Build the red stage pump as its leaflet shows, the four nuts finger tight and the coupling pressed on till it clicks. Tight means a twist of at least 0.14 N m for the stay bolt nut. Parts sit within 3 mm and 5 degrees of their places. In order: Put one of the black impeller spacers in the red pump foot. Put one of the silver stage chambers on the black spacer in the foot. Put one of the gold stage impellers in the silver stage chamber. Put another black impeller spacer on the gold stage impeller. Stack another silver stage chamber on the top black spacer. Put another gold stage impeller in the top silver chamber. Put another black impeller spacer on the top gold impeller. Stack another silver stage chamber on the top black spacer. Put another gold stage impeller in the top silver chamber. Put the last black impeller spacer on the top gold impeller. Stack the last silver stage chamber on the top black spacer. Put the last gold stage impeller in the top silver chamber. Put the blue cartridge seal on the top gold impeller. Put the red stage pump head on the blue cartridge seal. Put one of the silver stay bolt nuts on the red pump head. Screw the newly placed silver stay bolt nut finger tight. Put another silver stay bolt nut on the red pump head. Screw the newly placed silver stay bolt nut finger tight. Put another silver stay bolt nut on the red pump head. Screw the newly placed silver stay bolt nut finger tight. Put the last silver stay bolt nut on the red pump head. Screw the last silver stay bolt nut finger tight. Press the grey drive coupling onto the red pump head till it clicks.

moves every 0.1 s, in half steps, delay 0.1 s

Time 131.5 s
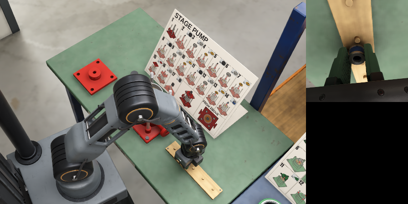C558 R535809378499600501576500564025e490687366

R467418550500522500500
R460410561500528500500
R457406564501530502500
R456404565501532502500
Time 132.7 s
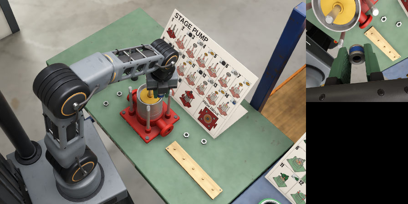C558 R508753417501600500600499507025e451672362

R471508543501518502500
R487512522501510502500
hold
hold
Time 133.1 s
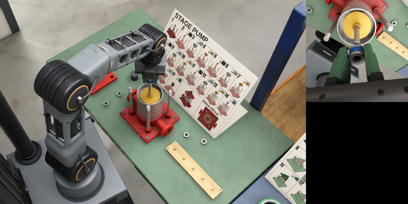C558 R501753428500600500600500492025e451672364

R500500500
R500502500
R500512500
R503520500
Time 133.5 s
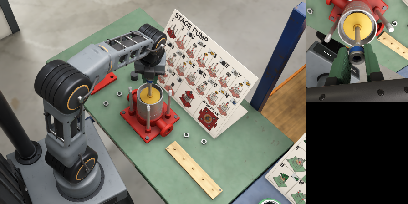C558 R501753428500600501600500492025e451672364

R503522500
R502522499
R500536500
R500552500
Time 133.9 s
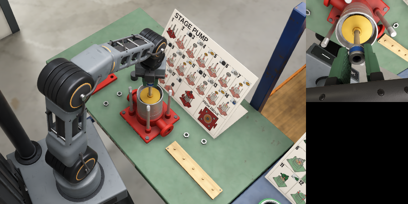C558 R501758428500600501600500492025e453673366

R500560500
R500558500
R500544500
R500528500
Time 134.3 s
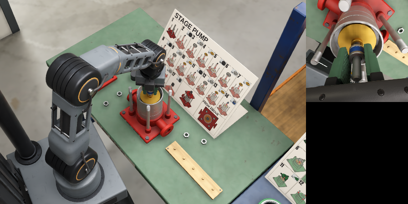C558 R501771428500600500600500492025e456674371

R500512500
hold
R500502500
hold
R500502500500500500512
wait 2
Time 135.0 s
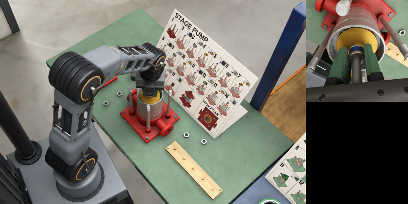C558 R501773428500600501600500492025e457674372

hold
hold
hold
hold
hold
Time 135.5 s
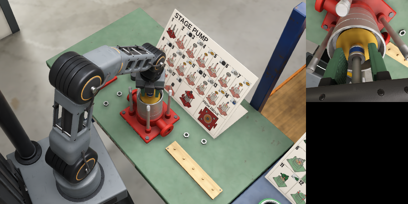C558 R501774428500600501600500492037e458675372

R500472500
R498442501500500500527
R490414506500498500500
R478404517500494500500
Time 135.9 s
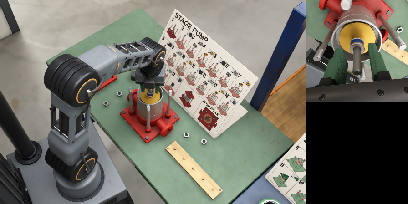C558 R501765428500600501600500492037e455674370

R447432543500488500500
R419476565500480500500
R411522574498476501500
R413554570498476501500
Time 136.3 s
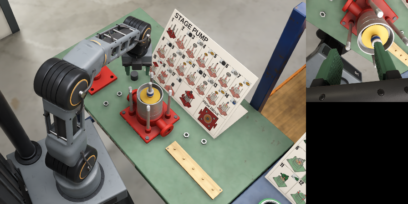C558 R488754439501600501600499504058e450673367

R418574568501476502500
R422580565501476502500
R422586562501478502500
R426588561501478502500
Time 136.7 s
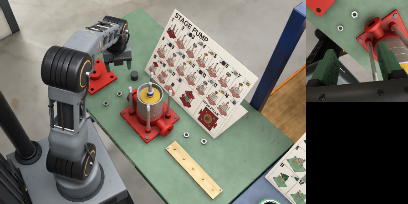C558 R470770453500600500598500522064e451676379

R428590560501478502500
R426590558501478502500
R426590558501478502500
R431588557501478502500
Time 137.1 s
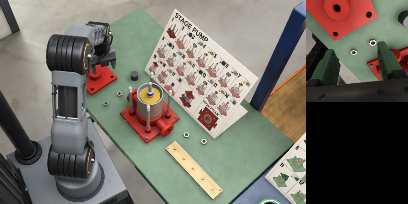C558 R454789465500600500593500538064e449684397

R446570544502484499500
R462548530502488499500
R481524514
R493510504
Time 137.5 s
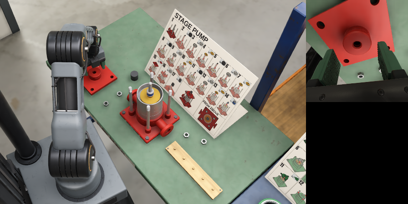C558 R443802474500600500588500548064e444694410

R500502500501500502500
hold
hold
R503518500
